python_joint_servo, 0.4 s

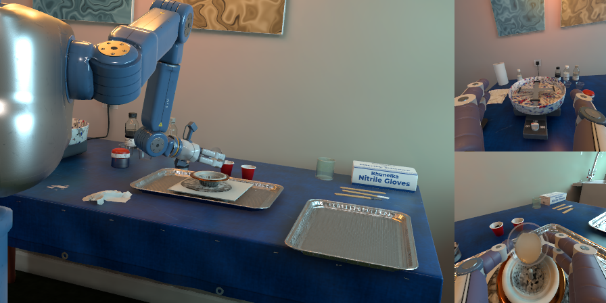R joints 120 19 115 41 78 82, 555 -480 104, 54 -80 -27, -83 -56 -1, 45, tips 0 -35 145, 12 28 147, -12 25 147. L joints 149 32 130 -35 60 66, 626 230 288, 95 -30 -7, -31 -94 -16, 126, tips 0 75 145, 12 -74 147, -12 -74 147. Torso joints 650. Camera -878 -318 414, 97 -14 -20, -12 -99 8
right.servo_j([2.090, 0.324, 2.007, 0.722, 1.360, 1.430])
right.gripper.move(0.045)
right.move_thumb(0.000, -0.035, 0.145)
right.move_index(0.012, 0.028, 0.147)
right.move_middle(-0.012, 0.025, 0.147)
left.servo_j([2.594, 0.559, 2.268, -0.607, 1.050, 1.155])
left.gripper.move(0.126)
left.move_thumb(0.000, 0.075, 0.145)
left.move_index(0.012, -0.074, 0.147)
left.move_middle(-0.012, -0.074, 0.147)
torso.move(0.650)

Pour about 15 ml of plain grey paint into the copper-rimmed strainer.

right.servo_j([1.990, 0.273, 1.963, 0.736, 1.491, 1.501])
right.gripper.move(0.030)
right.move_thumb(0.000, -0.031, 0.145)
right.move_index(0.012, 0.022, 0.146)
right.move_middle(-0.012, 0.023, 0.145)
left.servo_j([2.594, 0.559, 2.269, -0.608, 1.051, 1.156])
